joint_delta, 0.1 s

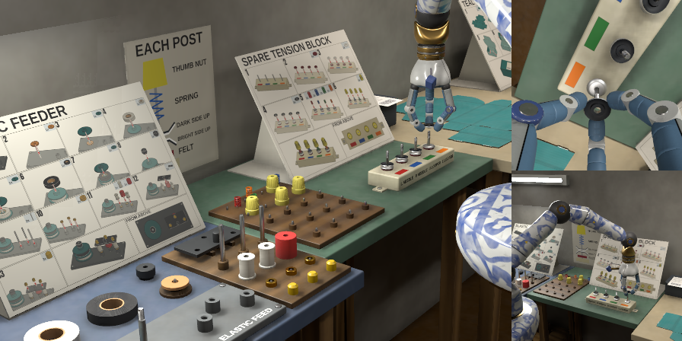R joints 32 49 -31 79 26 60 -53, 407 -431 88, -1 0 -100, 97 -25 -1, 23, tips 0 -20 146, 18 10 147, -15 9 147. Torso joints 521. Base. Camera -34 1266 582, 44 -84 -32, -89 -45 -4

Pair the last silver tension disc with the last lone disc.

R501505503503502491498485t500503499i494496497m505499498 B500500500
